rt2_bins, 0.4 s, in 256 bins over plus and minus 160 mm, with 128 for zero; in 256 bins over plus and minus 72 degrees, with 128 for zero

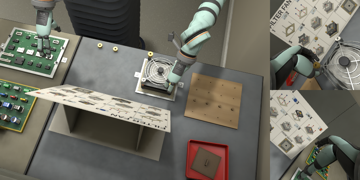R 462 15 245, 0 0 -100, 100 0 0, 81, tips 13 -10 103, 18 89 104, 3 90 105. L 438 413 96, -1 0 -100, -97 23 1, 22, tips 13 -21 104, 20 -56 105, 5 -56 105. Base. Camera 841 386 933, -38 -10 -92, -25 97 0

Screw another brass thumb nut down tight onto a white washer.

0 128 128 128 128 128 128 0 128 128 128 128 128 128 128 128 128 129 129 128 128 128 219 185 128 128 128 128 128 128 128 128 128 128 128 128
